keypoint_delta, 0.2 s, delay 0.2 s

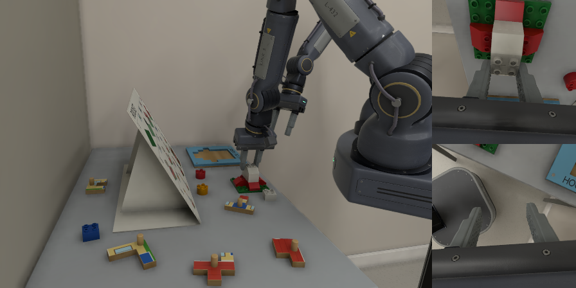R 224 224 973, -25 94 -23, -67 0 74, 56. L 112 306 843, -6 95 31, -98 0 -21, 31. Base. Camera 367, 1 28 96, 100 -4 0

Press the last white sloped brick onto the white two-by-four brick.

R500499500 L500494500531500505470500492 B500500500
